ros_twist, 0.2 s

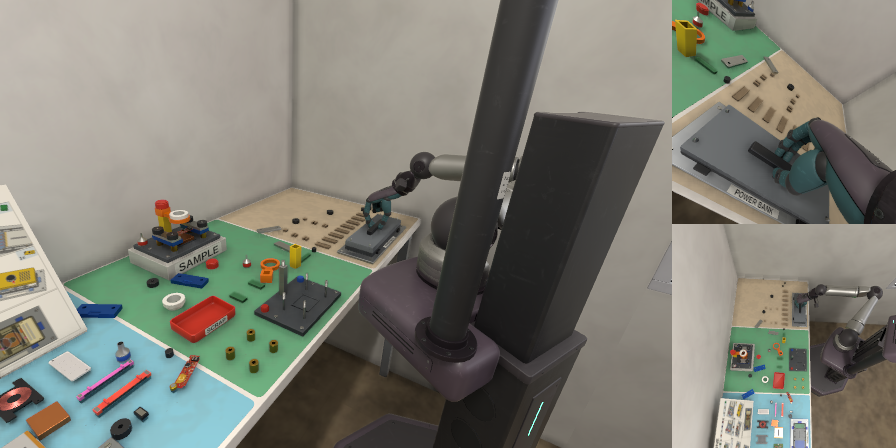R 461 -129 55, 0 1 -100, 86 51 1, 14, tips 14 31 124, 23 60 125, 6 60 126, -10 43 56, -22 42 51. Base. Camera -301 518 487, 77 -50 -41, -52 -85 6

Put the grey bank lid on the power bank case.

twist: {linear: {x: 0.000, y: 0.000, z: 0.000}, angular: {x: 0.00, y: 0.00, z: 0.00}}
gripper: {position: 0.024}
thumb: {thumb_x: 0.003, thumb_y: -0.024, thumb_z: 0.002}
index: {index_x: 0.001, index_y: 0.024, index_z: 0.001}
middle: {middle_x: 0.000, middle_y: 0.029, middle_z: 0.001}
ring: {ring_x: 0.002, ring_y: -0.003, ring_z: 0.007}
little: {little_x: -0.002, little_y: -0.005, little_z: 0.006}
cmd_vel: {linear: {x: 0.000, y: 0.000}, angular: {z: 0.00}}
